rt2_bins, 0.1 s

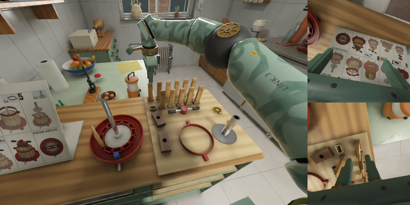R 653 -137 1019, 0 0 -100, 100 -8 0, 28. L 383 356 1142, 17 0 -99, 0 100 0, 110. Base. Head -16 43. Camera 170 -22 1319, 70 -20 -69, -27 -96 0

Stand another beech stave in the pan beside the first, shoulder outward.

0 128 128 128 128 128 128 190 128 128 128 128 128 128 0 128 128 128 128 128
